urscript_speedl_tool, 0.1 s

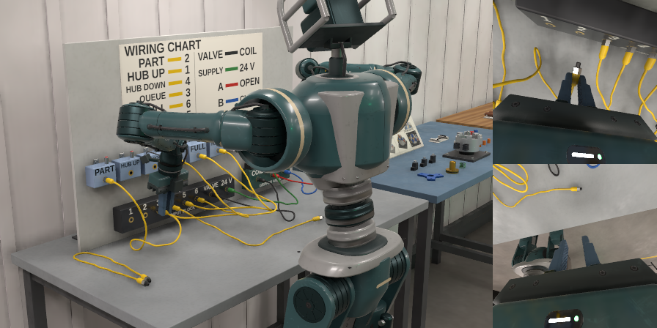R 219 446 1960, 19 97 -17, 67 0 74, 28. L -237 621 1812, -16 98 15, 67 0 74, 13. Base. Camera 723, 0 26 97, 100 1 0

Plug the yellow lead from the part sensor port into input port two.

speedl(in_tool([0.000, 0.000, 0.000, 0.00, 0.00, 0.00]), a=5) # right
rq_move(191) # right
speedl(in_tool([0.081, 0.001, 0.084, 0.00, 0.00, 0.00]), a=5) # left
rq_move(254) # left
set_base([0.000, 0.000, 0.00])
